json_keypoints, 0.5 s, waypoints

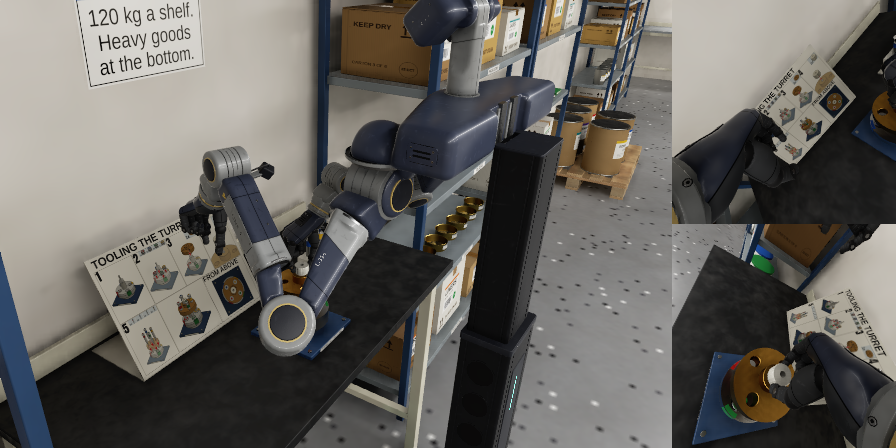R 363 87 190, -1 1 -100, 38 92 1, 16, tips 18 25 124, 15 68 125, 7 43 65, -10 40 58, -22 40 53. L 405 332 341, 0 0 -100, -97 26 0, 24, tips 15 -19 125, 15 -74 125, 6 -43 74, -10 -40 66, -21 -39 60. Base. Camera -391 1029 892, 51 -74 -44, -81 -58 2
{"right": {"points": [363.9, 85.9, 310.2, 356.4, 70.7, 190.1, 370.2, 103.8, 190.4], "thumb": [17.6, 24.8, 124.3], "index": [14.6, 68.0, 125.2], "middle": [6.7, 43.4, 65.1], "ring": [-9.9, 40.4, 58.0], "little": [-21.5, 40.3, 52.7]}, "left": {"points": [405.5, 331.8, 461.3, 383.9, 337.4, 341.3, 426.6, 325.9, 341.3], "thumb": [15.1, -19.4, 124.6], "index": [15.1, -73.9, 125.1], "middle": [6.1, -43.3, 74.2], "ring": [-10.0, -40.2, 65.8], "little": [-21.0, -39.2, 59.6]}, "base": [0.0, 0.0, 0.000]}

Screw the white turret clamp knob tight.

{"right": {"points": [363.6, 85.9, 310.8, 355.5, 79.4, 190.8, 370.4, 94.1, 190.8], "thumb": [23.3, 56.9, 111.9], "index": [21.1, 33.8, 110.7], "middle": [6.7, 44.5, 62.9], "ring": [-9.9, 41.3, 56.7], "little": [-21.4, 41.0, 51.0]}, "left": {"points": [404.9, 331.3, 461.5, 383.3, 336.8, 341.6, 426.0, 325.4, 341.5], "thumb": [15.2, -18.8, 124.5], "index": [15.1, -73.6, 125.0], "middle": [5.7, -43.7, 73.5], "ring": [-10.1, -40.2, 65.9], "little": [-20.7, -39.2, 59.7]}, "base": [0.1, 0.0, 0.000]}
